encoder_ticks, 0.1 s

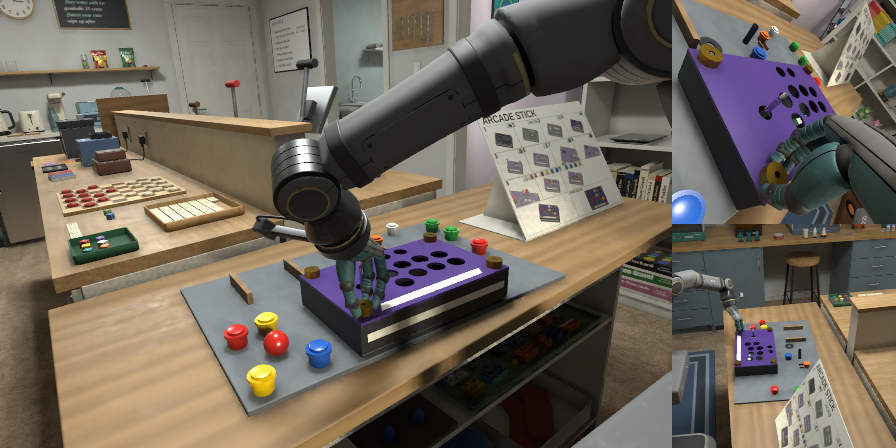R joints -37 29 11 90 -38 82 128, 420 225 80, 0 0 -100, 36 -93 0, 18, tips 12 23 104, 20 54 105, 5 54 105. Torso joints 447. Base. Camera 1 498 358, 82 -47 -31, -51 -86 -6
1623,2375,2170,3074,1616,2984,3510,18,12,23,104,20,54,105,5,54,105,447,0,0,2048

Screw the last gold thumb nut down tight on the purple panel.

1616,2411,2158,3018,1649,3042,3566,19,12,22,104,20,55,105,6,54,105,447,0,0,2048
